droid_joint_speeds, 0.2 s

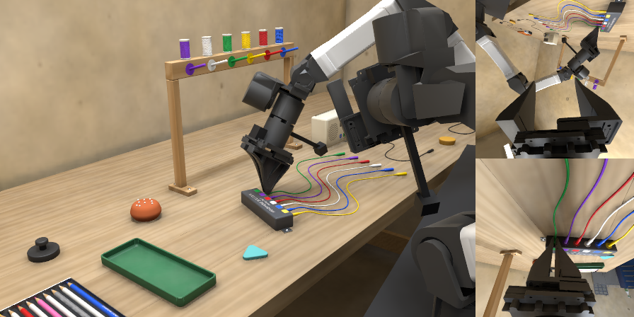R joints 30 42 83 27 76 -24, 490 -25 28, 27 44 -86, -85 53 1, 4. L joints 26 -66 156 16 58 11, 215 119 230, 51 -83 -23, 76 56 -33, 75. Camera 21 794 428, 52 -79 -33, -84 -54 -4

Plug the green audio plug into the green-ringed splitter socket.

[0.00, 0.00, 0.00, -0.06, 0.00, 0.00, 0.78, 0.00, 0.00, 0.00, 0.00, 0.00, 0.00, 0.00]
